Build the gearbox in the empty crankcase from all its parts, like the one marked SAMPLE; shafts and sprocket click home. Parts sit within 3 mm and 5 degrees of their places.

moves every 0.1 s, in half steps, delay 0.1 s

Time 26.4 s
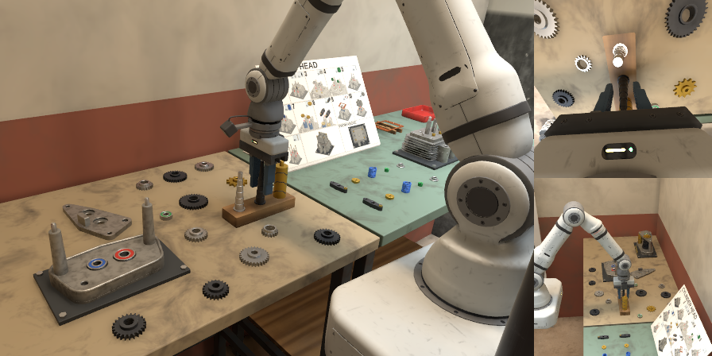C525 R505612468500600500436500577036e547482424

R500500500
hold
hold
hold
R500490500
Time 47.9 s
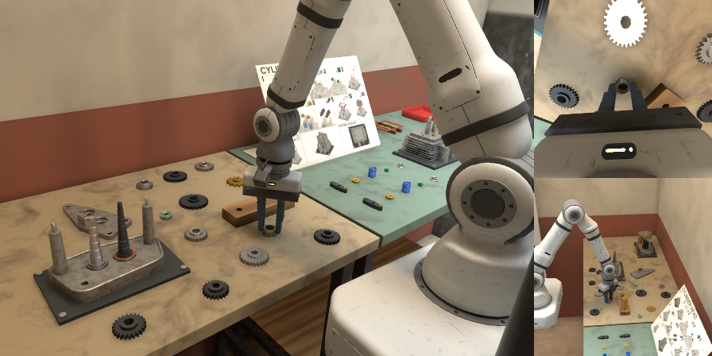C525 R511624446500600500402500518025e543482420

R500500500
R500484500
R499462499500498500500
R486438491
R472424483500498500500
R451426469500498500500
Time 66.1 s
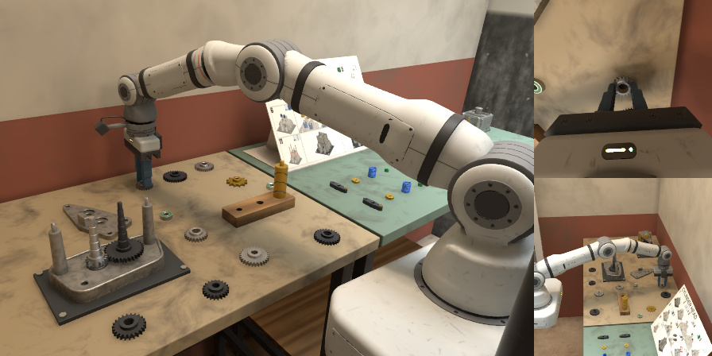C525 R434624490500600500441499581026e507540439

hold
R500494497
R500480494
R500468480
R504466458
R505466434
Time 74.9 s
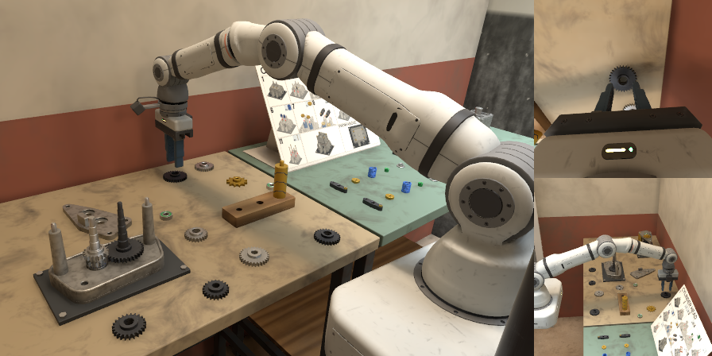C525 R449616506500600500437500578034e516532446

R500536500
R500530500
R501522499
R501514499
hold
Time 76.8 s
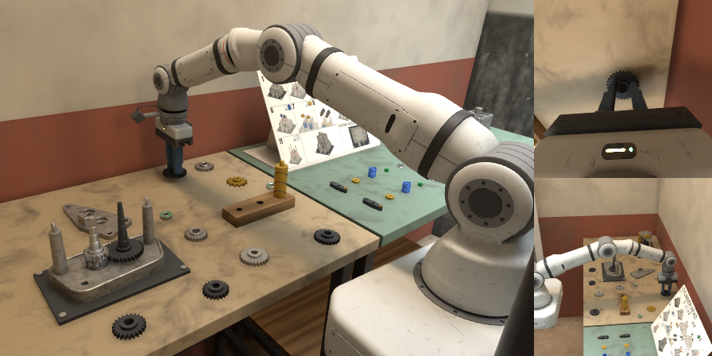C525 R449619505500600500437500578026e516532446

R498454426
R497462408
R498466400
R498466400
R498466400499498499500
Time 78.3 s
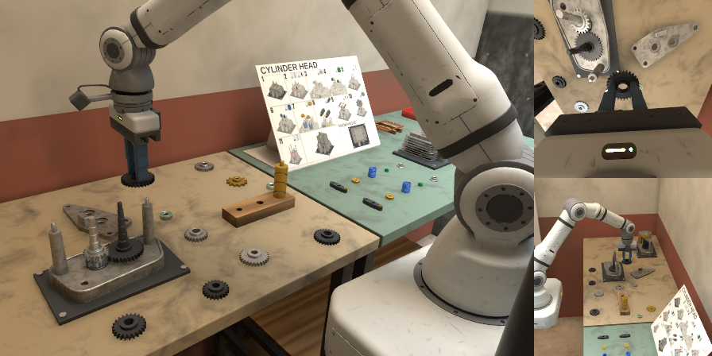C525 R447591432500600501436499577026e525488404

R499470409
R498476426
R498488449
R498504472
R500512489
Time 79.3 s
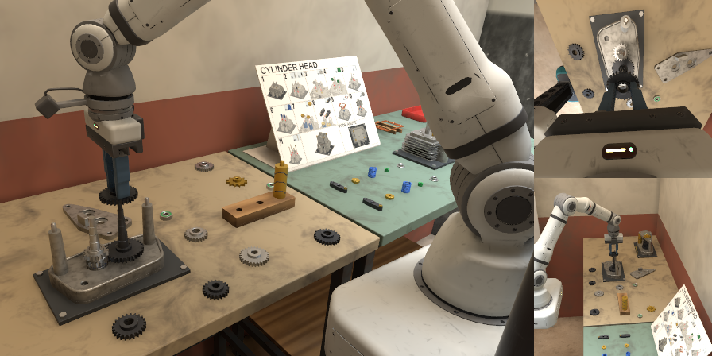C525 R447587409500600500436500577026e527483394

hold
hold
R500518500
R500540500
R500566500
R501576501
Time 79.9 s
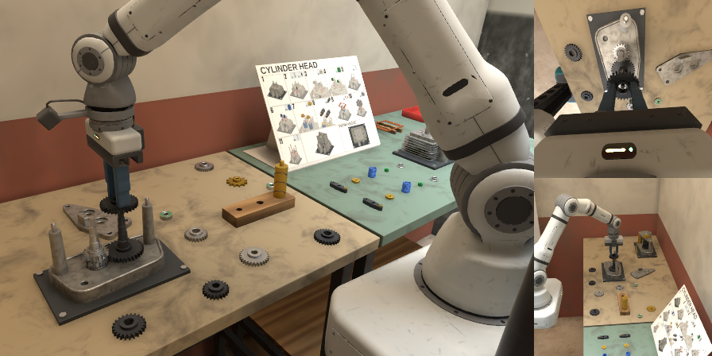C525 R447593409500600500436500577026e526485394

R503570500
R501554499
R501536499
R500524500
R500518500
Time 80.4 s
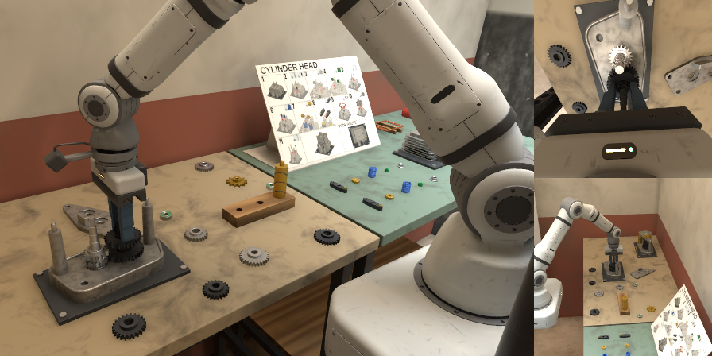C525 R447608409500600500436500577026e519491395

R500518500
R500510500
R500502500
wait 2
R500500500500500500510
R500500500500500500508
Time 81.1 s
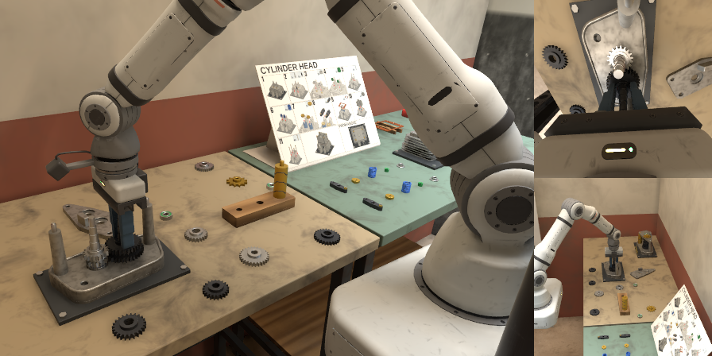C525 R447611409500600500436500577026e517492396

hold
hold
R500490500
R500472500500498500500
R504448504
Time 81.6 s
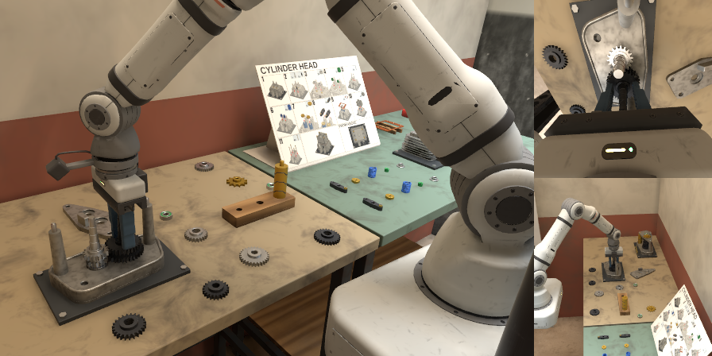C525 R447611409500600500436500577034e518492396

R510428510500498500500
R519424520500496500500
R530436534500496500500
R544456549500496500500
R558476563499496499500
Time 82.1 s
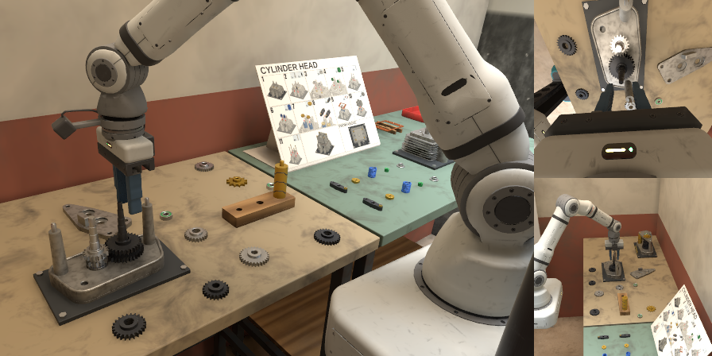C525 R451594413499600500434499575034e527484396

R564496572499496499500
R567516575501496499500
R562536570501496499500
R555554560500496500500
R542568546500496500500
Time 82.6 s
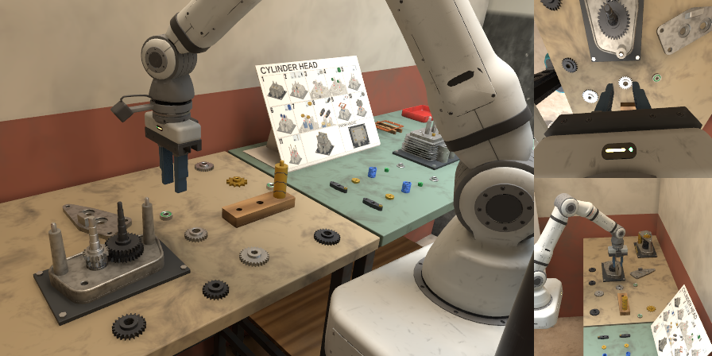C525 R467595431500600500431500572034e536480403

R528578529501496499500
R515572516501496499500
R507556507
R503534503
R501520499
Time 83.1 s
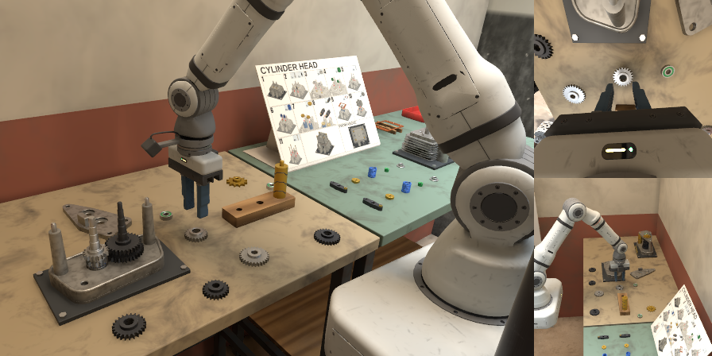C525 R473613439500600500428500570034e530486411

R500510500
hold
hold
hold
R499514499
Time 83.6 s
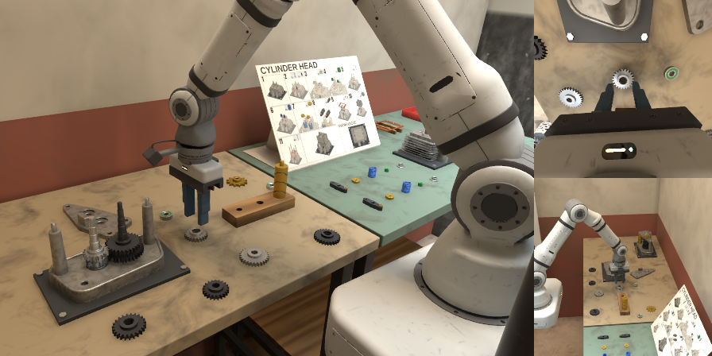C525 R474616439500600500429500570034e529487412

R499530499
R499536499
R500530500
R500522500
R500514500
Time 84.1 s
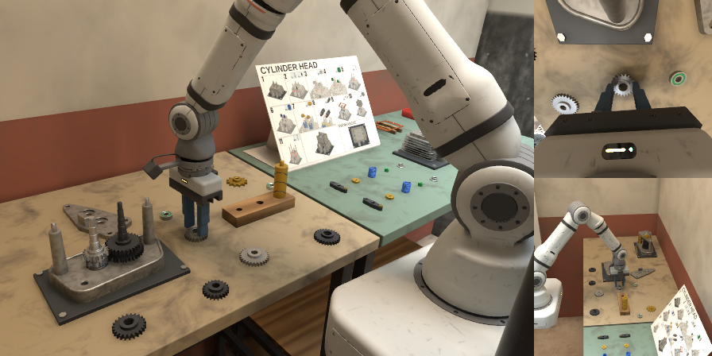C525 R473623439500600500429500570034e525491413

R500506500
hold
hold
R500502500500500500482
hold
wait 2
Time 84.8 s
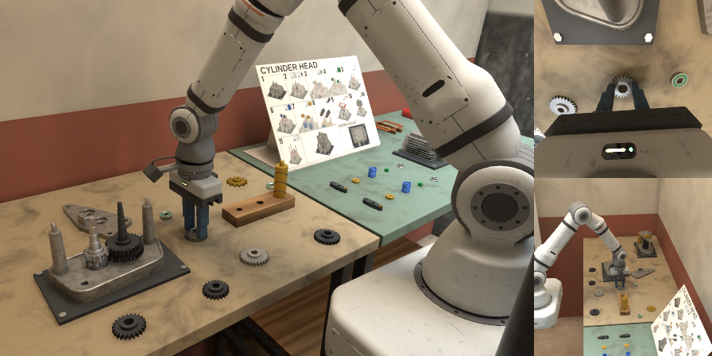C525 R473624439500600500429500570027e525491414

hold
hold
R501492499
R501474499
R499446499
R494420494500502500500
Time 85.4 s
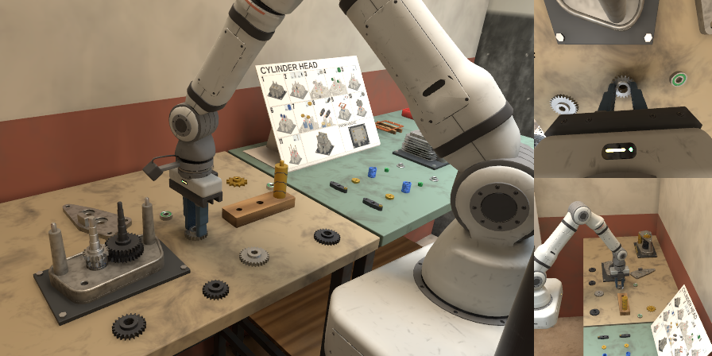C525 R473622439500600500429500570026e526490413

R488406487500504500500
R478402477500504500500
R467408465500504500500
R456418454499504499500
R444434442500504500500
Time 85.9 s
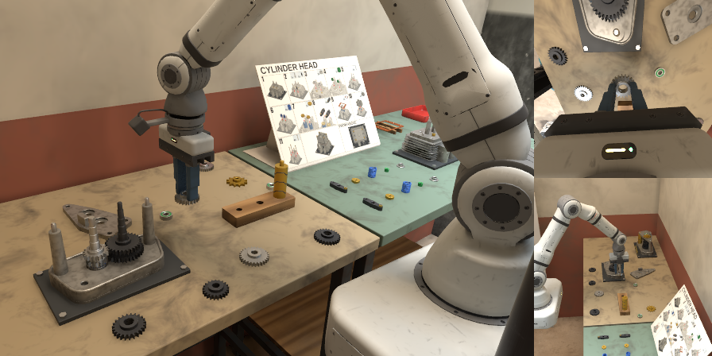C525 R469599434500600501431499572026e535481405

R436450434500504500500
R431466428500504500500
R428478425499504501500
R428486425499504501500
R432486427500504500500
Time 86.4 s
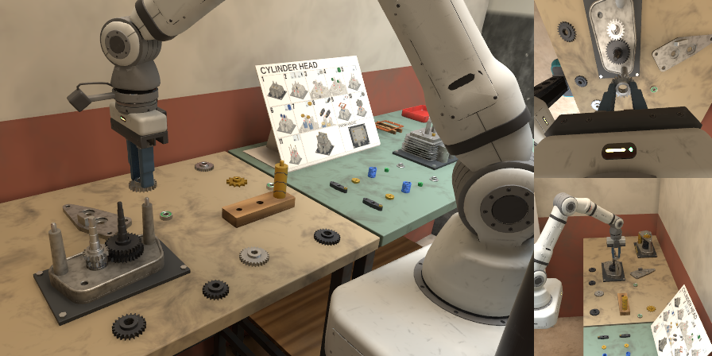C525 R452586416500600501433500575026e531481396

R442492437500504500500
R454502452
R471512470499502501500
R485524484
R494526494
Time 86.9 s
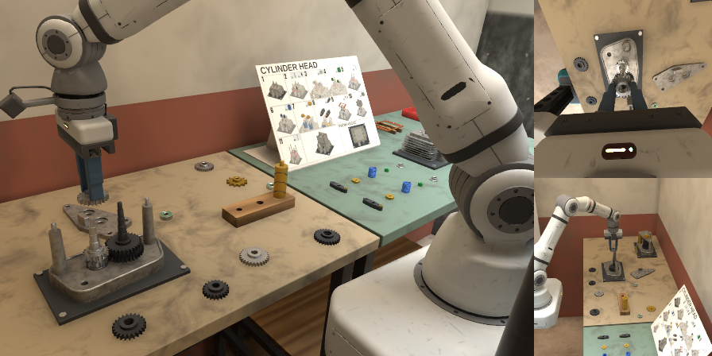C525 R438586402500600500436500577026e522487391

R499518499
R500508500
hold
hold
hold
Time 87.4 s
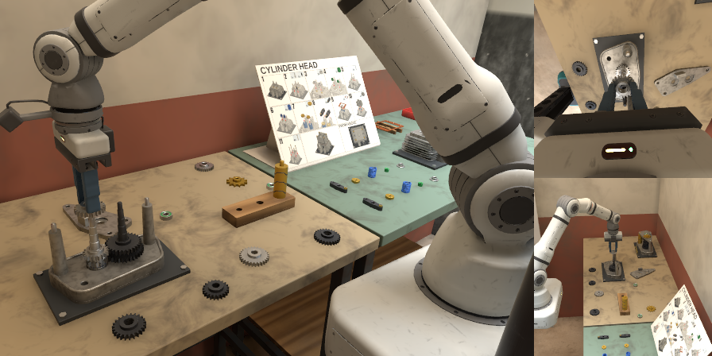C525 R438590401500600500436500577026e520489391

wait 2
R501516499
R501534499
R500550500
R500554500
R500546500
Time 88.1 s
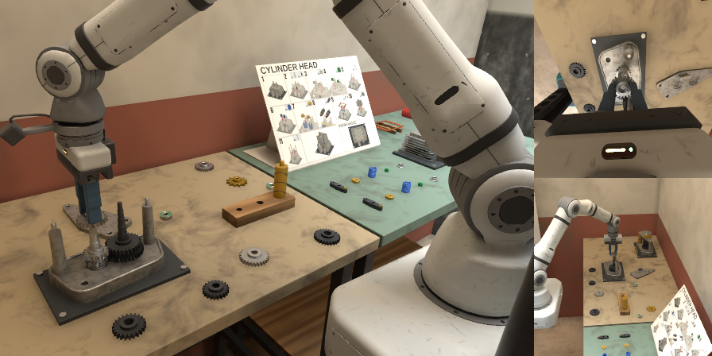C525 R438597401500600500436500577026e518491391

R500534500
R500524500
R503520500
R501516499
R500514500
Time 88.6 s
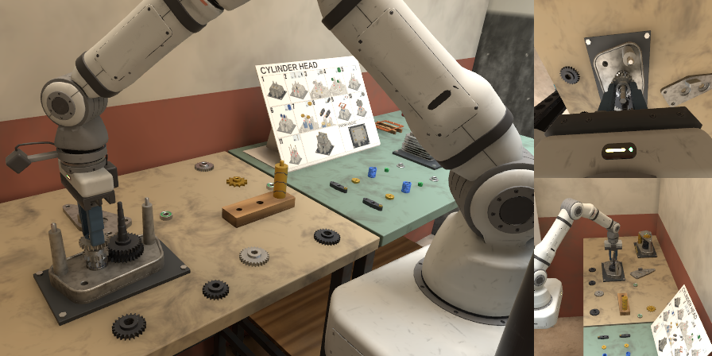C525 R438606401500600500436500577026e514495392

hold
R500502500
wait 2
R500502500500500500510
R500502500500500500508
hold
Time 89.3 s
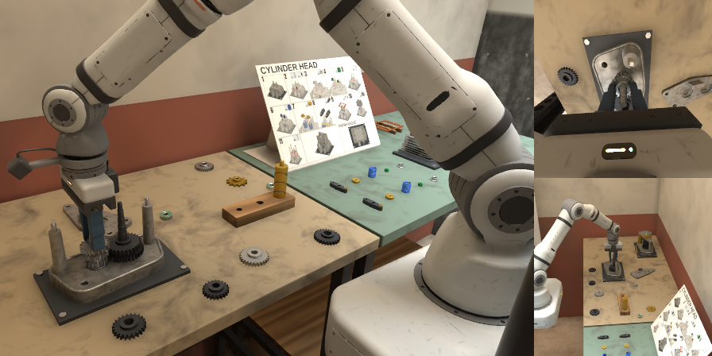C525 R438608401500600500436500577026e514495392

hold
R500490500
R500470500
R506444503
R517422506
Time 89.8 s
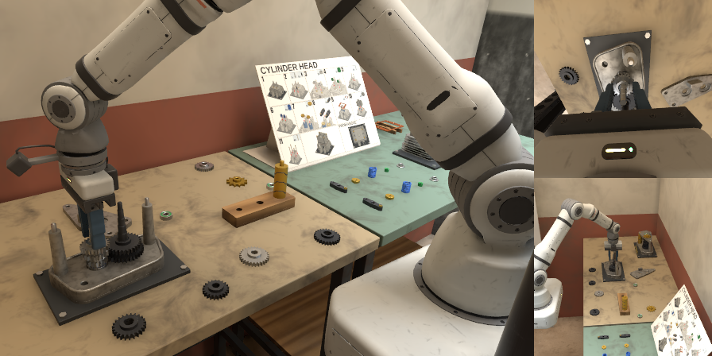C525 R438605401500600500436500577034e515494392

R535422513
R552438522
R572464531
R588488537
R601506541
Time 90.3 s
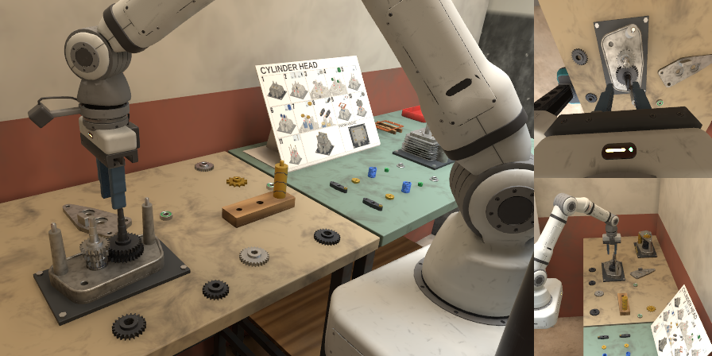C525 R448589405499600500436499577034e528483392

R605516543
R605520543
R605520543
R605520543501498499500
R604520541
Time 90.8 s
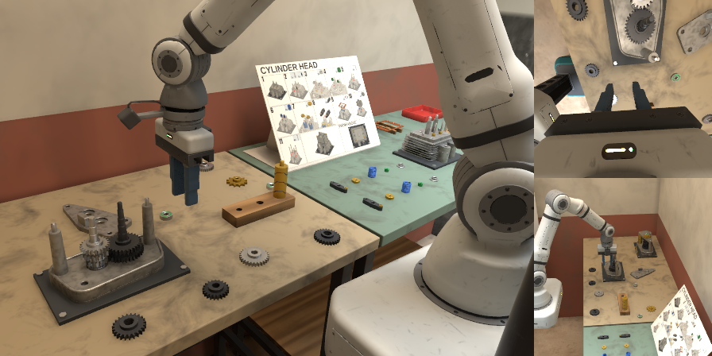C525 R475593417499600500436500577034e544474396

R602522543
R602522543
R605520543
R604520541
R604520541
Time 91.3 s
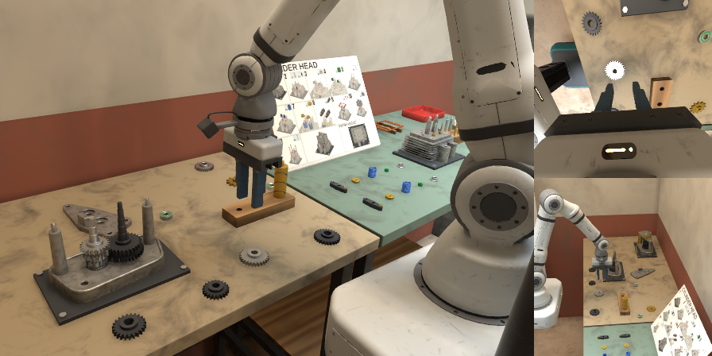C525 R503598429500600500435499576034e557469399

R602520543
R602520543500498500500
R600520543
R588526537
R569536531
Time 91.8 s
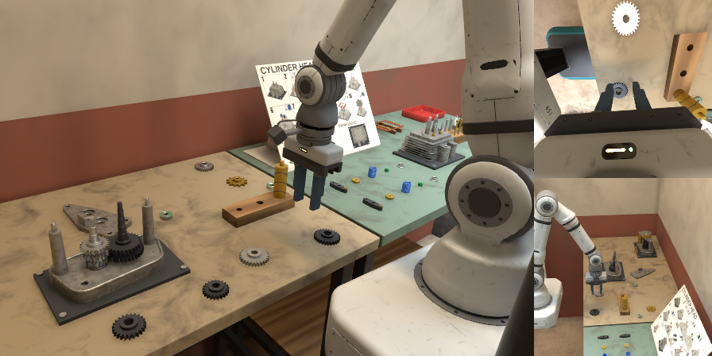C525 R530604440499600500434499575034e567468403

R545544521
R522546512
R508538503
R501524501
R500512500
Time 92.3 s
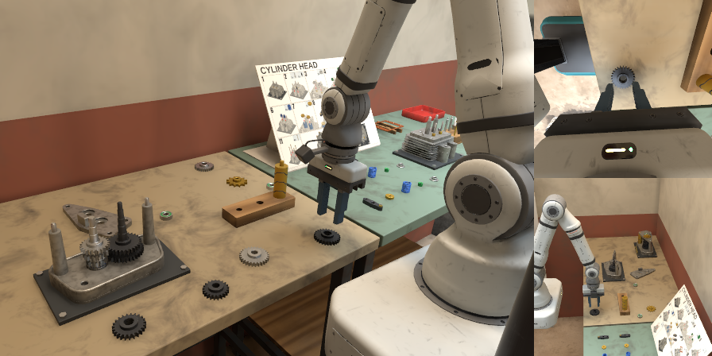C525 R541614444499600500434500575034e564471413

R500504500
hold
hold
R500514500
R499528499
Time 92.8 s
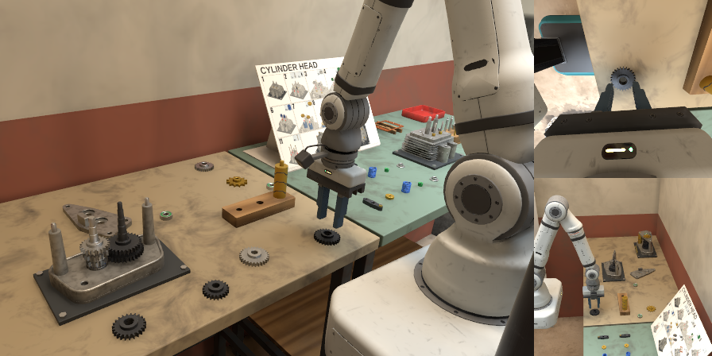C525 R541616445499600500434499575034e563472415

R499536499
R500532500
R501522499
R500512500
hold
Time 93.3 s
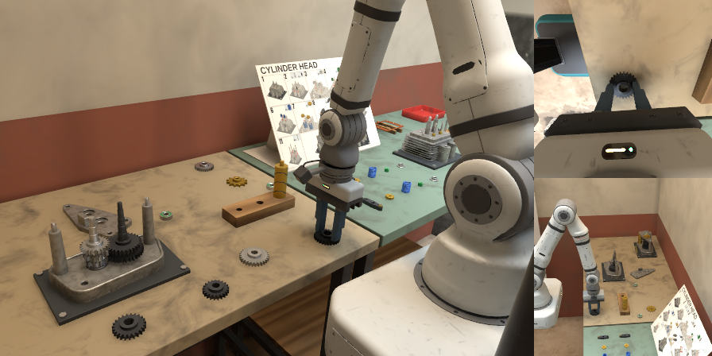C525 R541624444500600500434500575034e558476422

R500502500
hold
hold
R500502500500500500482
hold
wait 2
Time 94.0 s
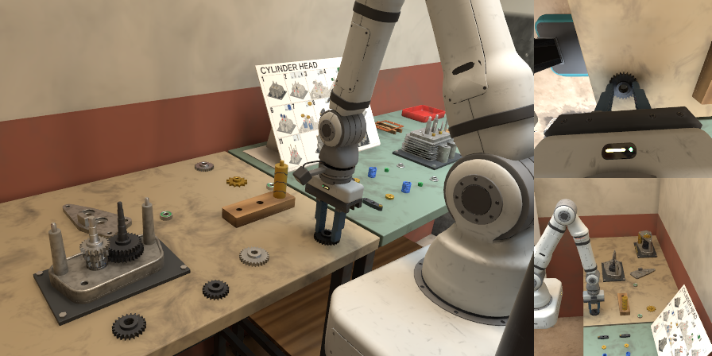C525 R541624444500600500434499575029e558476422

hold
hold
R497494500
R496482499
R483472494
R465472487
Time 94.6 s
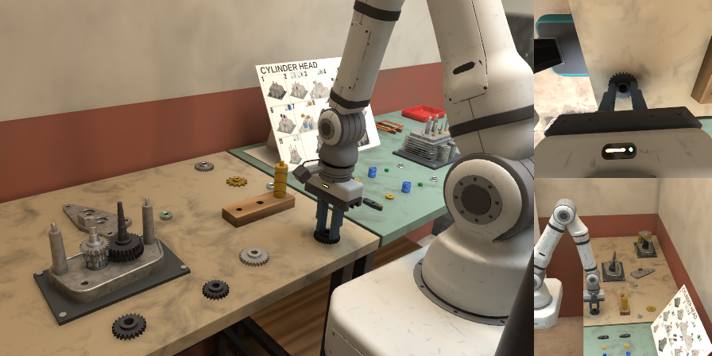C525 R540623444500600500434500575026e559475420

R441472479
R423468472
R412462466
R407462464
R406462466
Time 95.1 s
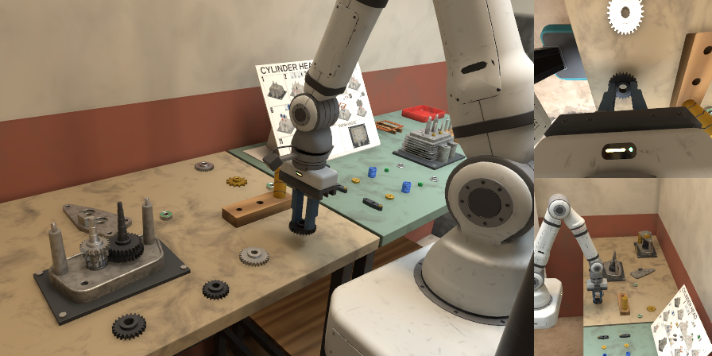C525 R524614438500600501434500575026e556472410

R403462466500502500500
R403462466
R404462464
R404462464
R404462464499500501500
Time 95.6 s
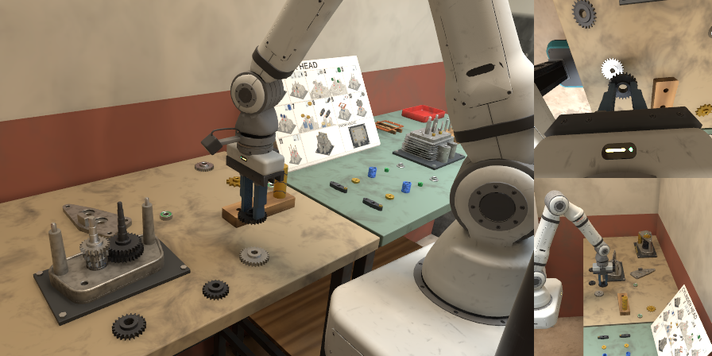C525 R499604429501600501435500576026e550472401

R403462466
R404462467
R406462466
R404462464
R404462464499502501500
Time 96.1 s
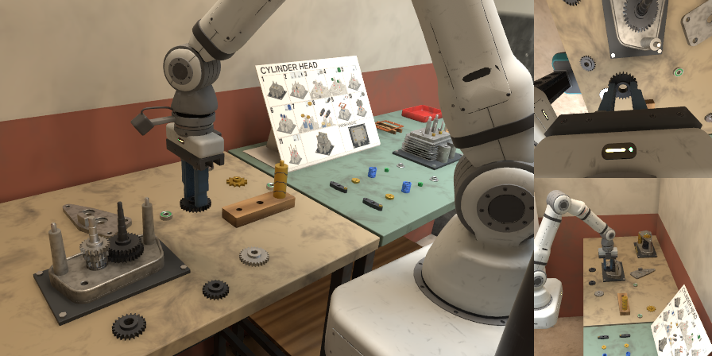C525 R474594419500600501435500576026e542475397

R404462467
R414466469
R428472472
R449484482
R470500490
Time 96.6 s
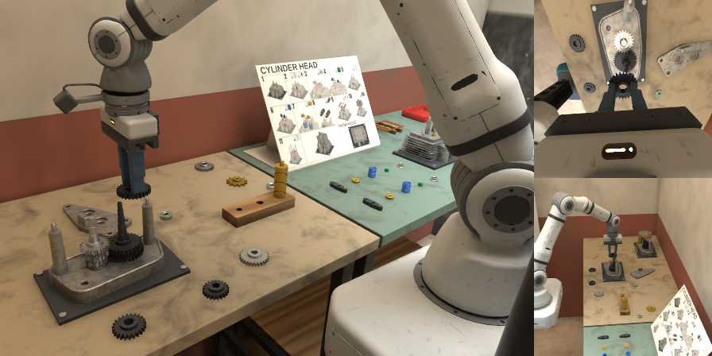C525 R451585410500600500436500577026e531481394

R487512496
R496512499
R500508500
hold
hold
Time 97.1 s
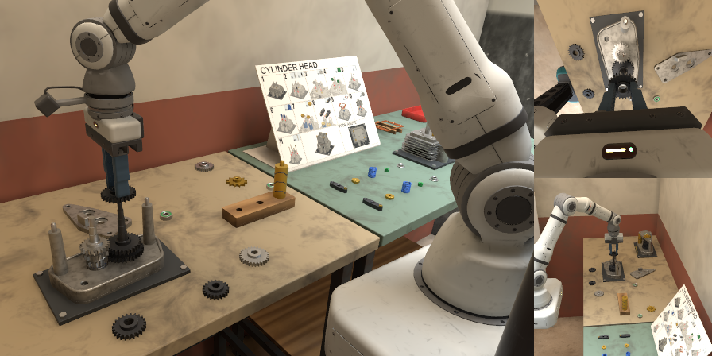C525 R447587409500600500436500577026e527483394

hold
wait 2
R500516500
R500536500501502499500
R500558500
R501566499
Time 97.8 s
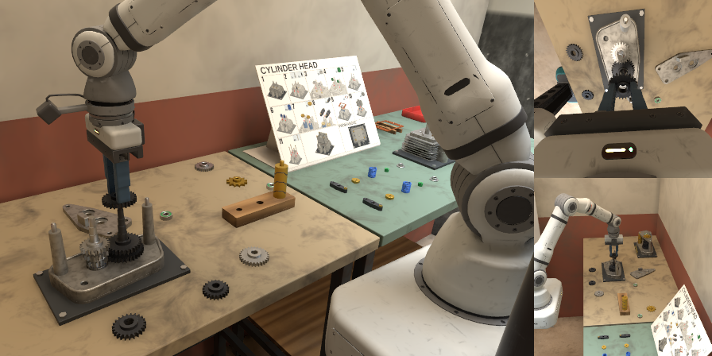C525 R447591409500600500436500577026e526485394

R501558499
R500542500
R500528500
R501522499
R500518500
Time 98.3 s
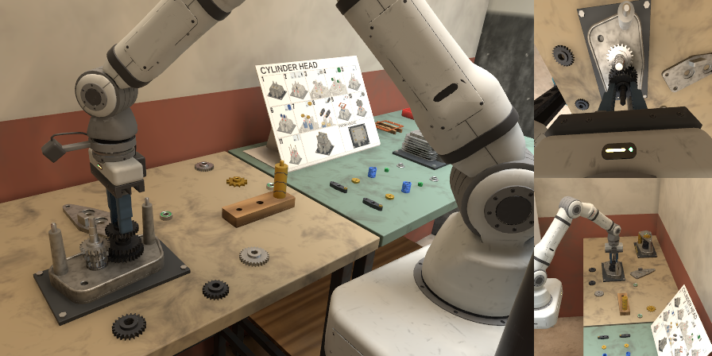C525 R447604409500600501436500577026e520490395

R500516500
R500508500
hold
hold
R500500500500500500510
R500500500500500500508
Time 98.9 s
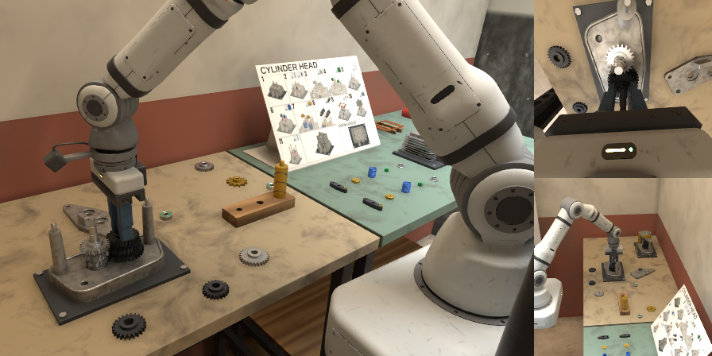C525 R447608409500600501436500577026e519491395

hold
hold
R500490500
R500472500
R501446504
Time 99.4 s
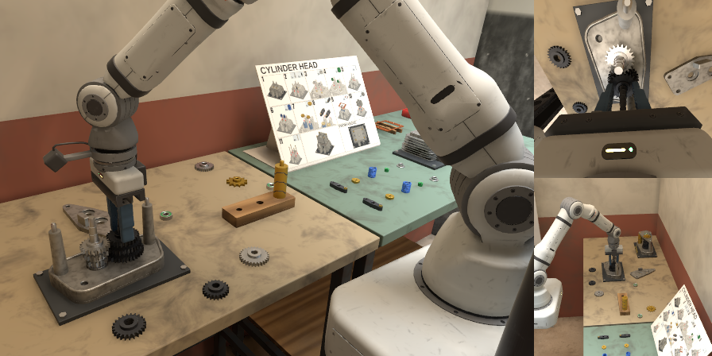C525 R447607409500600501436500577034e519491395

R504424513
R505420528500498500500
R508432545
R510454565
R514478584
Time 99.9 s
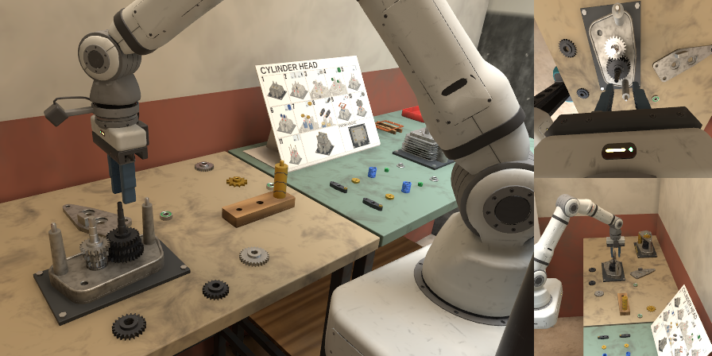C525 R448590414500600501436499577034e527485396

R515498596
R517514601500498500500
R518524602
R518528605
R518528605
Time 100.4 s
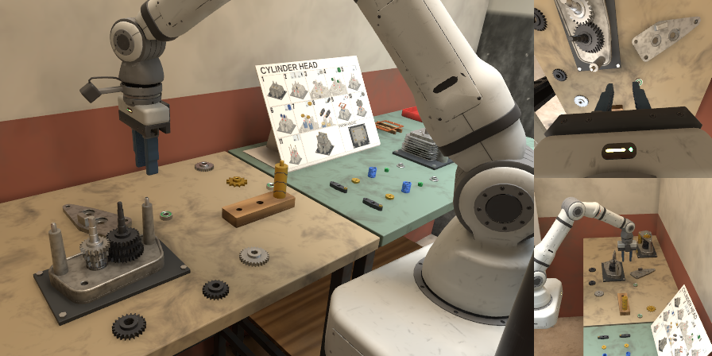C525 R452590439500600500435500576034e527487407

R517526604
R518526602
R518526605500498500500
R518528605
R517528604
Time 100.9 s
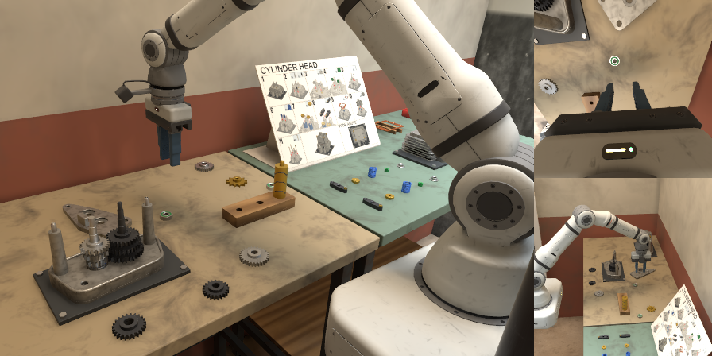C525 R456597467500600500435500576034e526495422

R517526604
R517526604
R518528605
R518528605501498501500
R517526604
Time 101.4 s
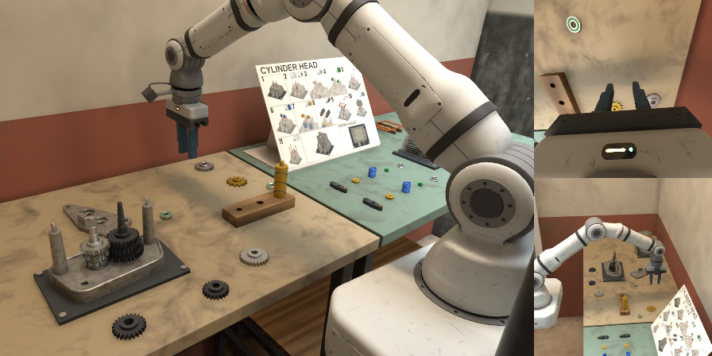C525 R461604495500600500434500576034e525508438

R517526604
R515526594
R513522579
R510520557
R505522531
